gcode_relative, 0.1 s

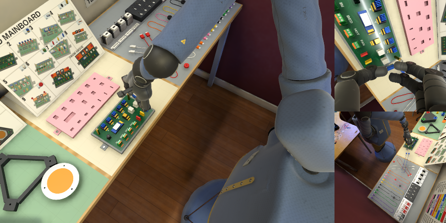R 625 -46 821, 33 -14 -93, 85 -38 36, 7, tips 0 -17 159, 15 17 160, -15 7 159. Base. Camera 235 357 1618, 27 -44 -85, -83 -56 3

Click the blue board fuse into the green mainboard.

G91 G1 X-11.8 Y-1.7 Z-10.3 A0.2 B-1.5 C0.1 S3.5
M100 (thumb) 0.0 -1.0 0.9
